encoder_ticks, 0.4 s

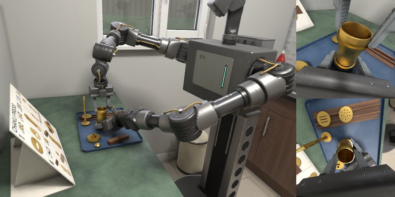R joints 107 35 -117 97 -72 12 67, 550 -292 110, 0 0 -100, -99 11 0, 51. L joints 66 -10 -100 65 -10 -13 -104, 549 -290 23, 32 -82 -47, -93 -36 0, 63. Torso joints 669. Camera 867 647 577, -49 -78 -38, -86 51 5
3270,2442,720,3147,1230,2184,2807,51,2801,1935,909,2785,1937,1897,860,63,669

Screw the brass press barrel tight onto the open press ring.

3260,2449,734,3147,1225,2181,3451,41,2801,1936,909,2789,1940,1894,859,53,669
